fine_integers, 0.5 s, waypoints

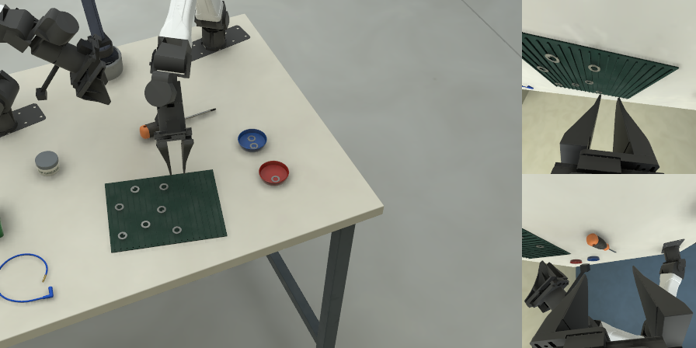R 207 -85 121, 33 72 -61, -93 35 -8, 75. L 464 -41 60, 63 -26 -73, 38 92 0, 26. Camera 1582 -594 1398, -55 39 -74, 55 83 2
20706,-8543,12071,-13381,18570,5624,7500,46364,-4096,5961,4652,23534,-1854,2647

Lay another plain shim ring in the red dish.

20710,-8547,12072,-13379,18571,5623,7500,45089,-6374,3561,4598,23371,-1933,2659
